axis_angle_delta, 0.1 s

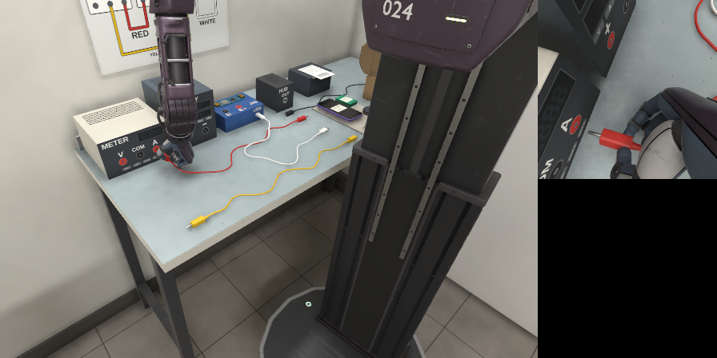R 152 -533 808, 47 -56 -68, -75 15 -64, 3, tips 14 28 90, 16 48 92, 6 38 53, -8 36 47, -18 35 43. Base. Camera 528 128 1322, -60 -50 -62, -65 76 2

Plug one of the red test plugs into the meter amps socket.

position: 0.0 0.0 0.0; rotation: -0.39 0.54 0.74 0.2; gripper: 0.0; thumb: 0.2 0.5 -0.2; index: 0.0 -0.5 -0.3; middle: 0.0 0.0 0.0; ring: -0.1 0.1 -0.1; little: 0.0 0.0 0.0
base: 0.0 0.0 0.0
